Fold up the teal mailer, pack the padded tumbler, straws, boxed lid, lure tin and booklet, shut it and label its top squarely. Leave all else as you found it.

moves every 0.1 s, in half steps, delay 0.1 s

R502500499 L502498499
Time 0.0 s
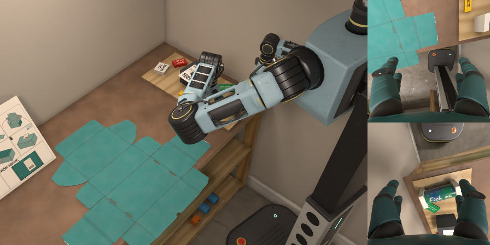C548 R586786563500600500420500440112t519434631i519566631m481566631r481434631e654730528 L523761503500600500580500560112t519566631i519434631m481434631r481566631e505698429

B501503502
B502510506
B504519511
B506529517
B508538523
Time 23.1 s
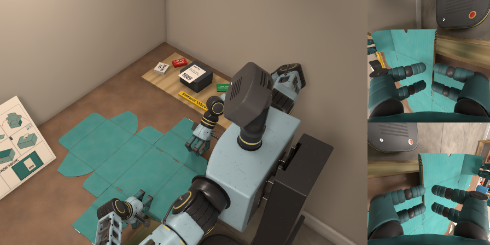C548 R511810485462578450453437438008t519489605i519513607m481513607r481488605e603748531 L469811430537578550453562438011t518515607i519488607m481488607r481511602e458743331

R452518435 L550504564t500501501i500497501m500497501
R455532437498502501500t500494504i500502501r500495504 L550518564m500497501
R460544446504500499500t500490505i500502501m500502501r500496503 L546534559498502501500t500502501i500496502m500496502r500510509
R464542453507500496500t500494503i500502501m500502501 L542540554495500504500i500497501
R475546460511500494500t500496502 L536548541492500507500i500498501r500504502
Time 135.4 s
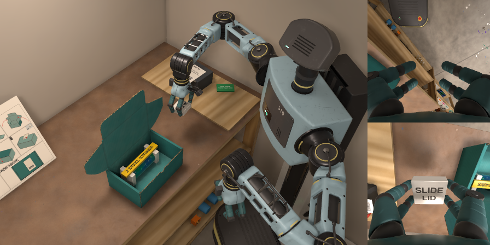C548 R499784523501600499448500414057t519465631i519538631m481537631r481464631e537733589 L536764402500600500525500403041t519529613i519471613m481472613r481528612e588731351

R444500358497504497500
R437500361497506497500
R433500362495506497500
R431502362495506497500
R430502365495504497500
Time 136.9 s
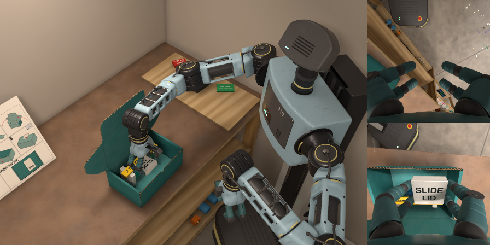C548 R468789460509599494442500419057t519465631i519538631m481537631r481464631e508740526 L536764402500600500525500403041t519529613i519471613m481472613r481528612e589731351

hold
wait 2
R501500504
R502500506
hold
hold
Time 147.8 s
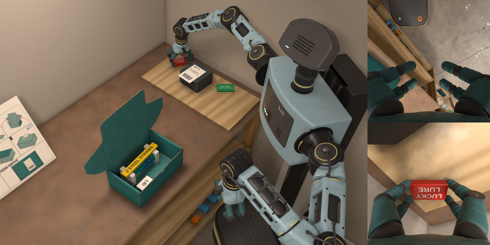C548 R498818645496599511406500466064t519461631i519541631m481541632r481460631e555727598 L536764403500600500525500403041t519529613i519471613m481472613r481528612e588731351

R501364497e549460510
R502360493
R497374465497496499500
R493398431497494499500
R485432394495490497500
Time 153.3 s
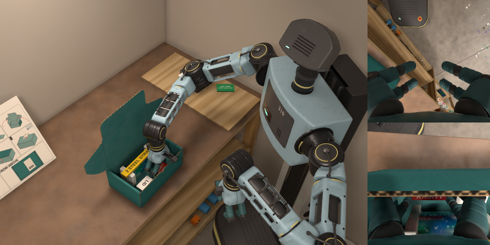C548 R480822478508599494440500420069t519458631i519544631m481543631r481458631e515756546 L536764402500600500525500403041t519529613i519471613m481472613r481528612e589731351

R503498501t500494500i500505500m500505500r500495500
Rt500497500i500502500m500502500
hold
Ri500499500
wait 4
R503498503
hold
hold
R501500504
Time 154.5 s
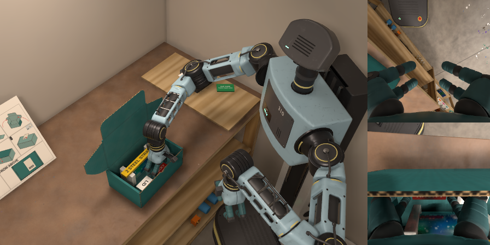C548 R480822478508599494440500420080t519452631i519548631m481548632r481452631e515756546 L536764402500600500525500403041t519529613i519471613m481472613r481528612e589731351

hold
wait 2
R503474501e492486502
R503446501e490476507
R503412501e485464511
R503392501
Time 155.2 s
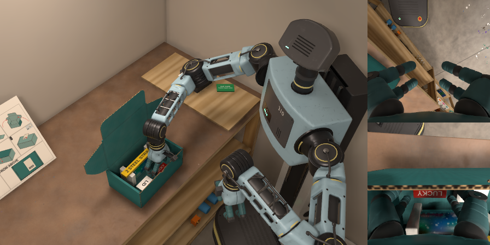C548 R480819478508599494440500420080t519452631i519548631m481548632r481452631e515755547 L536764402500600500525500403041t519529613i519471613m481472613r481528612e589731351

R501376502
R503370503
R509370514
R519378532
R535408562
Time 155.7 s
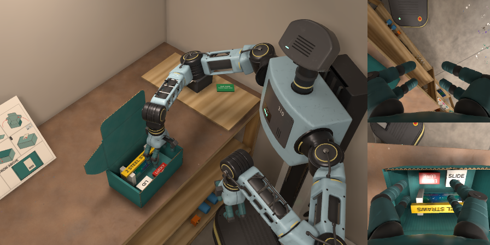C548 R481795479508599493440499420079t519452631i519548631m481548632r481452631e512745551 L536764402500600500525500403041t519529613i519471613m481472613r481528612e589731351

R551442595
R564472616
R570486629
R573494630e577472623
R573496632
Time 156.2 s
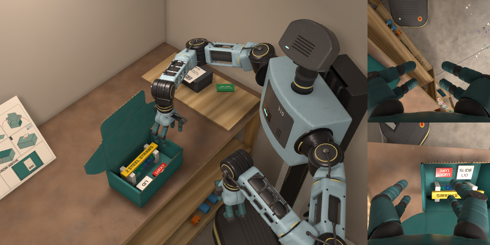C548 R489785495507600493440498420079t519452631i519548631m481548632r481452631e518742567 L536764402500600500525500403041t519529613i519471613m481472613r481528612e589731351

R573496630
R573496630
R572496633
R566496634
R546498637
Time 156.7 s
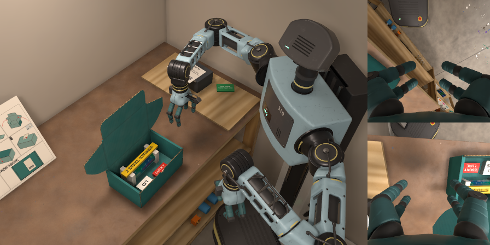C548 R504784522507600493440499420079t519452631i519548631m481548632r481452631e543730593 L536764402500600500525500403041t519529613i519471613m481472613r481528612e589731351

R520498636
R478500629
R440502616
R406504595
R384506579
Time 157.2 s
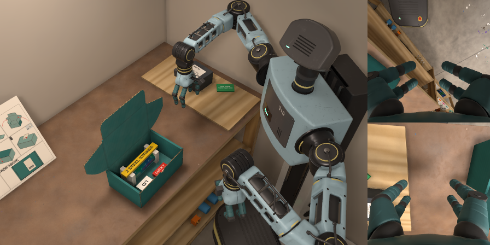C548 R504784545508599493440499420079t519452631i519548631m481548632r481452631e557721598 L536764402500600500525500403041t519529613i519471613m481472613r481528612e588731351

R372506566
R375506555
R409504537
R448502521
hold
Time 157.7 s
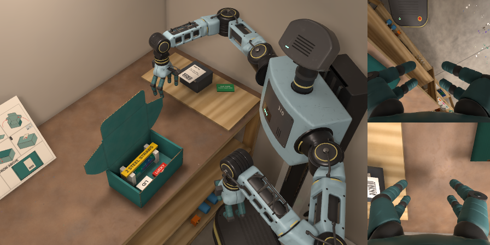C548 R481786558509599493440500420079t519452631i519548631m481548632r481452631e546729594 L536764402500600500525500403041t519529613i519471613m481472613r481528612e588731351

hold
hold
hold
R501500497500500500500
hold
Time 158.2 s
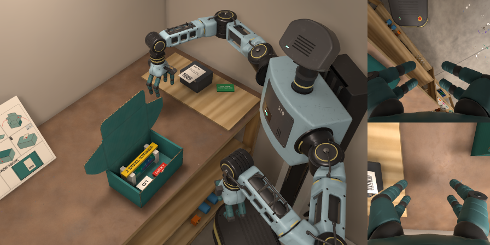C548 R479786559508599494440500420079t519452631i519548631m481548632r481452631e544730594 L536764402500600500525500403041t519529613i519471613m481472613r481528612e588731351

B501502498
B503506490
B507513479
B511520467
B515526457
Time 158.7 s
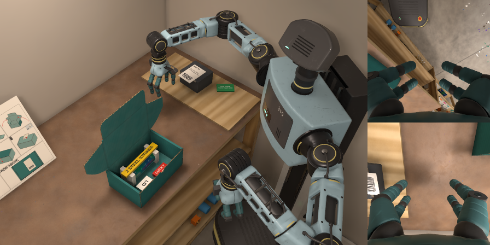C548 R481786560508599493438500421079t519452631i519548631m481548632r481452631e547730593 L534764402500600500522500402041t519529613i519471613m481472613r481528612e584731349

B518532447
B521537438
B524542430
R502498499 B527545424
B529547420
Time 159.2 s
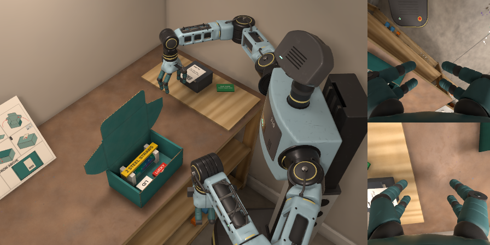C548 R493786564507599492424500435079t519452631i519548631m481548632r481452631e564730583 L514764399500600500503500400041t519529613i519471613m481472613r481528612e553731337

B530549418
B531550416
B530549416
B529547419
B527545423
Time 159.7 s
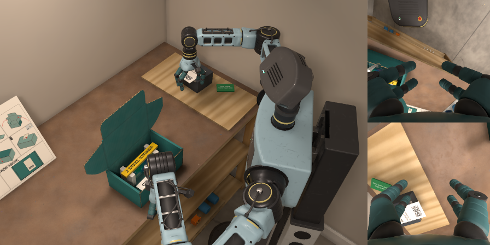C548 R511786566504599490408500460079t519452631i519548631m481548632r481452631e585730564 L484764402500600500473500404041t519529613i519471613m481472613r481528612e504731332

B526543428
B523539435
B520534444
B516528453
B512522463
